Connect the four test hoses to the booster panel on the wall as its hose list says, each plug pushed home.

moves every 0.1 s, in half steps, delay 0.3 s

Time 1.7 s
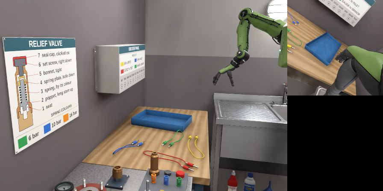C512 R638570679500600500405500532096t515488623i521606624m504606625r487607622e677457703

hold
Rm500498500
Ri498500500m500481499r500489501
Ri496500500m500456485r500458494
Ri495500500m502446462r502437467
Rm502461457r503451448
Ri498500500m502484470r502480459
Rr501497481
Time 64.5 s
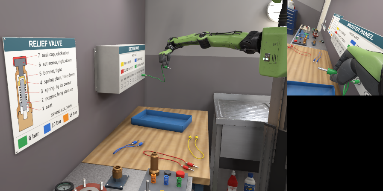C512 R539543705494596472430476433002t516536624i515561625m506545562r490543556e604497685

R477514560506538511500
R477514560508538512500
R477512560508538512500
R478514558506538511500
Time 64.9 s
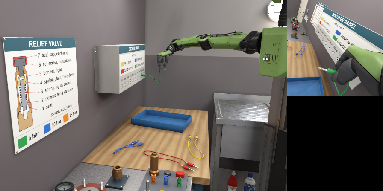C512 R534546717481596480416473452002t516536624i515561625m506545562r490543556e607501686

R478512558505536512500
R477512557507536514500
R478512555508538512500
R478512552506538511500
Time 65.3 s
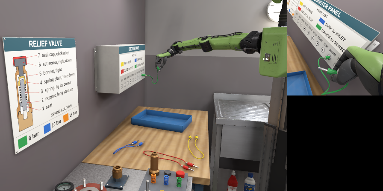C512 R529549730469595490409468475002t516536624i515561625m506545562r490543556e609504687

R478512550506538511500
R477512544508536512500
R477508541508536512500
R478508537508538512500
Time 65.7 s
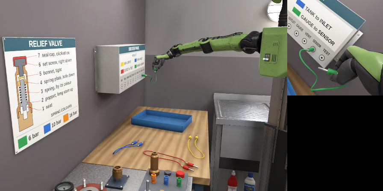C512 R524552741460592504408461498002t516536624i515561625m506545562r490543556e610506688

R479508532508538512500
R480506525507536514500
R483504519507536514500
R485504514506538511500
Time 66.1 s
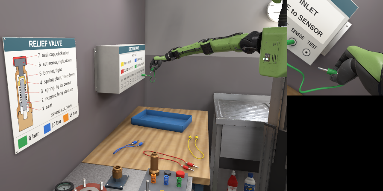C512 R520554751456588519414453519002t516536624i515561625m506545562r490543556e611508688

R489502506506538511500
R493500502508538512500
R497502497507536514500
R502502491505536512500
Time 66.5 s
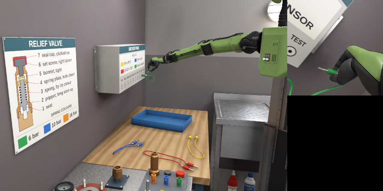C512 R516555756456583534426444538002t516536624i515561625m506545562r490543556e611509688

R505502486504538511500
R509496478502540510500
R515498471499540510500
R519494463499538510500
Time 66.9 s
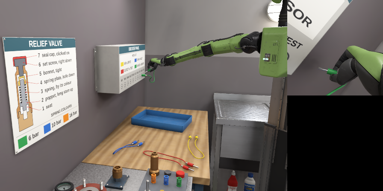C512 R515556756459577549444437553002t516536624i515561625m506545562r490543556e612512688

R523494456496538510500
R523492443494538510500
R523492432491536510500
R519488415487534512500
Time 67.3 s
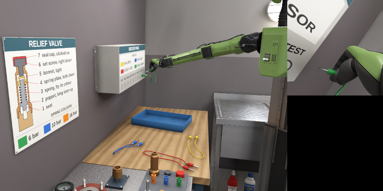C512 R518555751469574559465433566002t516536624i515561625m506545562r490543556e611516687

R515486401481530513500
R509482393478526513500
R503482391472522513500
R499486390471518515500
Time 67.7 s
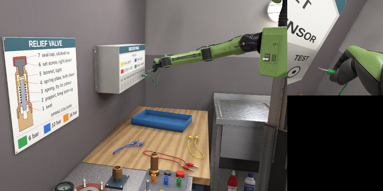C512 R523554737478576561489436576002t516536624i515561625m506545562r490543556e610521685

R495494391468514515500
R491504396467512513500
R485516399465510515500
R477526402464508514500
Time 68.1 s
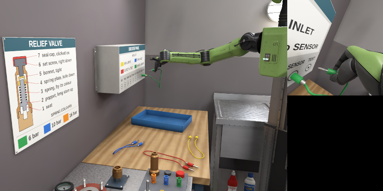C512 R523550714479584549508451587002t516536624i515561625m506545562r490543556e606527680

R470530410465508512500
R464530426467508511500
R461528441469508508500
R456518472475506507500
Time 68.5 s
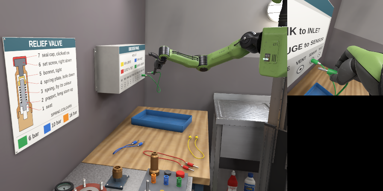C512 R520554692473591530518474595002t516536624i515561625m506545562r490543556e599536670

R456506496482502505500
R472500507
hold
hold
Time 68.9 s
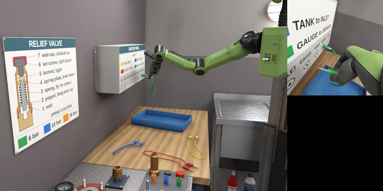C512 R512559680468594511525497597002t516536624i515561625m506545562r490543556e591539659

hold
hold
hold
hold
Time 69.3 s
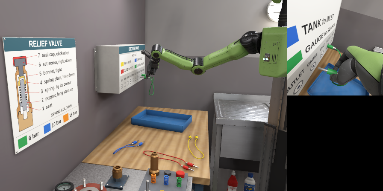C512 R508559680467594508524501597002t516536624i515561625m506545562r490543556e589538657

R496500499497504503500
R493502499495506506500
R491504498495508506500
R491504498495508506500
hold
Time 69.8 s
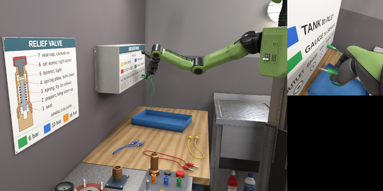C512 R508559681466594507525501597002t516536624i515561625m506545562r490543556e589538657

R497500500
R496500502497500500500
R490500502
R487500502496500502500
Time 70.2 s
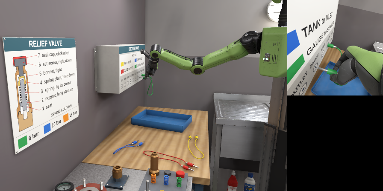C512 R506560680463593506530506595002t516536624i515561625m506545562r490543556e587537655

R486500504496500502500
R486498504496500502500
R489498504496500502500
hold
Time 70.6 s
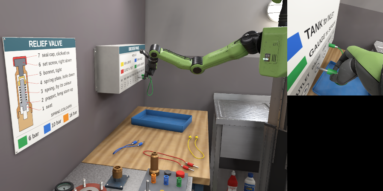C512 R505560681463593504530508595002t516536624i515561625m506545562r490543556e586536654

hold
hold
R496500502496502499500
R490500502491504498500
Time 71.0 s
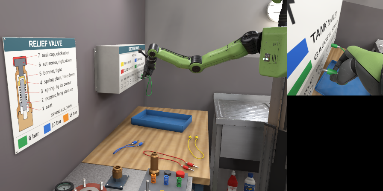C512 R502560681462592502530511595002t516536624i515561625m506545562r490543556e585534653

R489500501491504498500
R489500501494500500500
hold
hold
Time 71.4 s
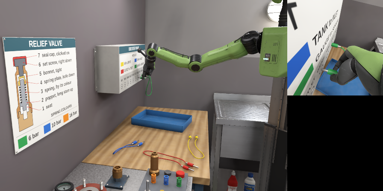C512 R502560682463593498532514594002t514536624i515562625m506545562r490543556e583533652

hold
R499500501500500500500t505519493i504480493m500500501
R500500500t506523490i505476490
Ri504476490
Ri499475489
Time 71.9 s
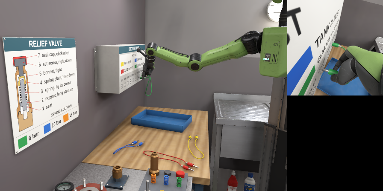C512 R501560682463593497532516594002t513537624i515562625m506545562r490543556e582531651

R492502501t505522491i491476489m500500499
R487502499496498502500t508523491
R489502501t511524490i504477491
R490500502
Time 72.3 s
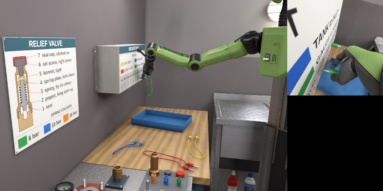C512 R501560682463593497532516593001t511538623i519561625m506545563r490543556e582532651

R492502503499500501500
Ri500476489
R489502501
hold
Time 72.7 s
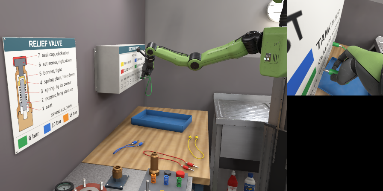C512 R501560682463593495532518593001t514537624i520561625m506545562r490543556e581530651

Rt509524490i500476489
hold
R494504500506500505500
R501504499509502508500t512525489i504478491
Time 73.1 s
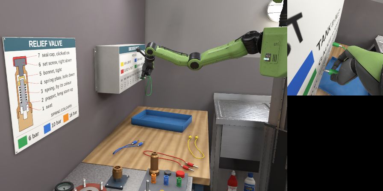C512 R500560682463593495532518593001t514537624i520561625m506545562r490543556e581530650

R501504499507504507500
R499506501503502505500
R497504503503500503500
R497504503503498503500
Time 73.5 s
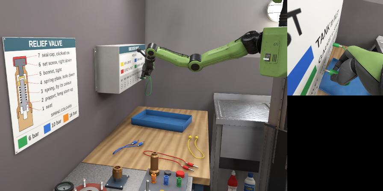C512 R500560682460592499532515593002t514536624i515561625m506545562r490543556e582532651

R496504504503498500500
R496504504500498497500
R496502504497500497500
R496502504496502496500
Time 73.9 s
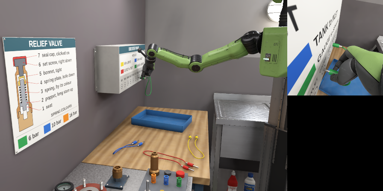C512 R500560681458591500531514594002t514536624i516561625m506545562r490543556e583533652

R495502503494502498500
R495502503494504500500
R496502502497504503500
R494504500500504503500
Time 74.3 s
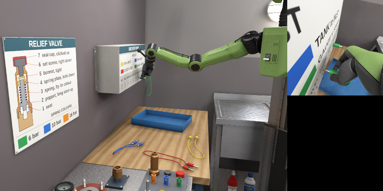C512 R500560682460592498532515594002t514536624i516561625m506545562r490543556e583532652

R495504503502500504500
R495504503503498503500
hold
hold
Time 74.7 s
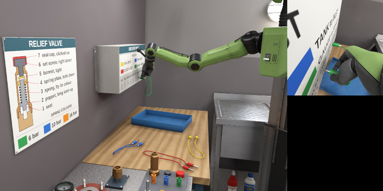C512 R500560682459591498534517593002t514536624i516561625m506545562r490543556e582532651

R496500504498496496500t512525489
R496498504497494492500
hold
R495500503500500500500
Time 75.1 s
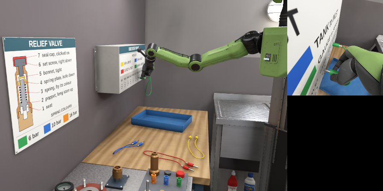C512 R500560682459591498532516593002t514536624i516561625m506545562r490543556e582532651

R496502504503500503500
R496504504503498503500
R495502506503496500500
R493500507499496499500
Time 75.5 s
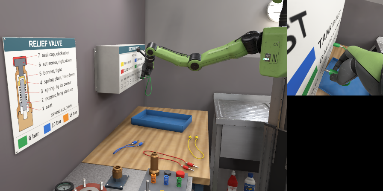C512 R500560682462592496531516594002t516536624i516561625m506545562r490543556e581531651

R492498506496498496500
R493498505493502496500
R492500503493504499500
R492500501493506502500
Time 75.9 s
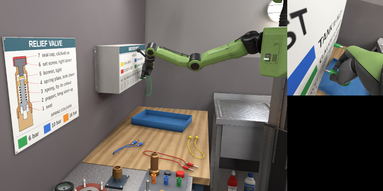C512 R500560682463593496529516595002t516536624i516561625m506545562r490543556e582531651

R492502501497506503500
R492504501500504506500
R493504502504500504500
R497502503504498501500
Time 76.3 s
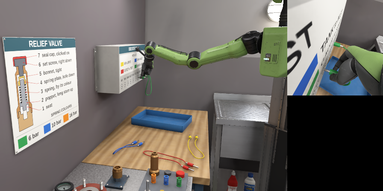C512 R500559682464593492532520593002t516536624i516561625m506545562r490543556e580528650

hold
R497502503
hold
hold
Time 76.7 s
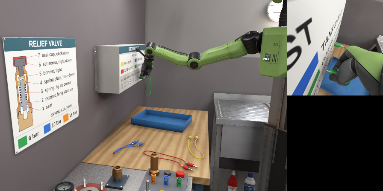C512 R499560682462592494531519593002t517536624i516561625m506545562r490543556e580529650

R500500500t506519493i502483494
R501500499503500500500t502507498i500494498
Rt500499500i500501500
R501500499t500498500i500502500
Rt501497500i501503500
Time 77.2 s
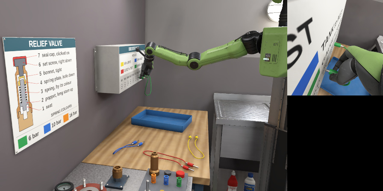C512 R499560682462592494531518593002t517536624i515561625m506545562r490543556e581529650

Rt500497500i500503500
R501500501504496501500t500497500i500502500
R504498504508490499500t500496500m500499503r500499503
R509498505515484498500t499497500i500499500m500498507r500498506
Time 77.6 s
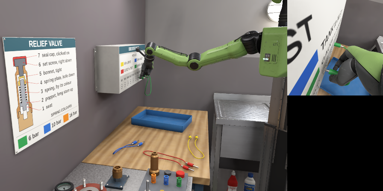C512 R499560682462593495531518594007t517533624i516565625m506545562r490543556e581530650

R511498502520480499500m500499508r500497506
R513500498521478497500t499499500m500500505r500499506
R512498495521476497500t499499500i499500500m500501504r500500504
R512498492520478496500m500500502r500500503
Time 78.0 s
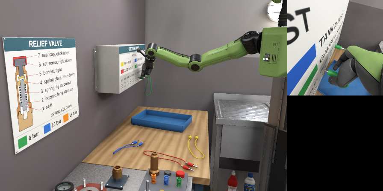C512 R500560683463593499523510597010t516529624i516566625m506543567r490541560e583532652

R512500492517480496500m500500502
R511500491513484498500m500500502r500500501
R508500491510488498500
hold
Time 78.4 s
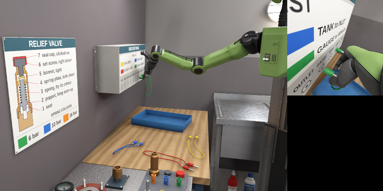C512 R503559682465593507507495600011t515528624i515566625m506544572r490540565e589537657

R501500499m500500501
R500500500500500500500
hold
Rt500504500i501496500
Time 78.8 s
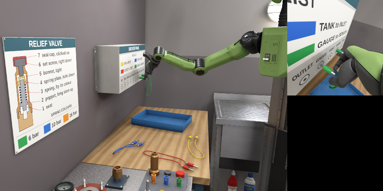C512 R504559681465593510500489599011t515528624i515566625m507544574r490540566e592539660

Rt500505500i501495500
R500500500501498501500i500495500
Rt499504500i500495500
Rt499504500i500495500
R500500500t500504500i500499500
hold
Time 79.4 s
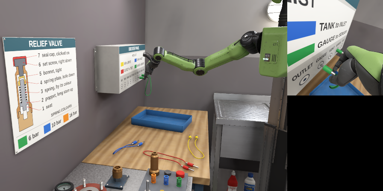C512 R504560681465593510500489599005t516532624i516561625m507544574r490540566e592540660

Rt501508497i502490497m500500499r500500499
Rt502516494i503481493m500500497r500500497
Rt502520491i504477490
R497500500t502523490i504476489m500500497r500500497
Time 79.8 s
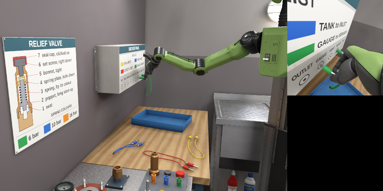C512 R504560681465593511499489599001t515535625i516560626m507544574r490540566e592540660

R494500500497500500500t503525489i505474487m500500497r500500497
R487500499t502527487i504471485m500500497r500500497
R484502500496498502500t502528487m500500497r500500497
R483504501496498502500m500500497r500501497
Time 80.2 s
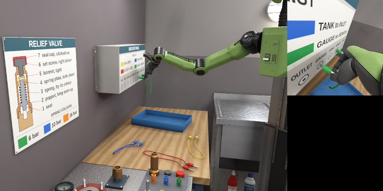C512 R505560681465593511500489599000t517538623i518557625m507544571r490540563e592540660

R480504501496498502500i506471485m500500497
R477504501496498502500
R473504503496498502500m500500497r500501498
R470506503495498503500
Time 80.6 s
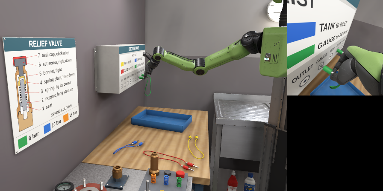C512 R504560682465593509500491600000t515538624i516556625m507544567r490541559e591539659

R466506502
R462506504496496504500m500501499r500501499
R459508504496496504500
R456508504496496504500
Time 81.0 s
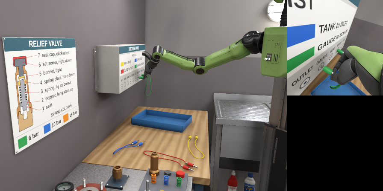C512 R503559682465594506501494600000t514537624i516556625m507544564r490542556e589538658

R463510502
R489508501500500500500
R487508499501498501500
hold
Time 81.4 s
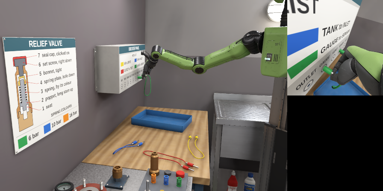C512 R501559682465594504501496600000t515536624i516555625m507545563r490543555e588537656

hold
hold
hold
hold
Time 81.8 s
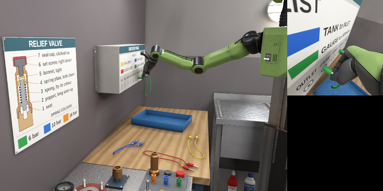C512 R501559682465594505502496600000t515537624i516555625m507545563r490543555e588537657

R493502496504496501500t504530486
R500500497507496501500t503525489i505477489m500500501r500500502
Rt501509496i502493496m500498504r500499505
R500500497t499494500i499508500m499499509r500498508
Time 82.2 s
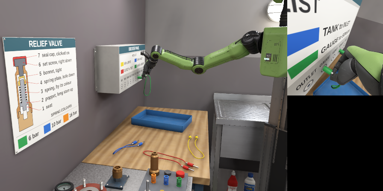C512 R501559682465593505501495600000t515537624i516555625m507545563r490543555e588537657

R500500500t499490501i499512501m499499509r500499505
R499496501t499489501i498512501r500499505
R497484500t500493501
R494470498497500500500t500498500i499502500m500500501r500499503
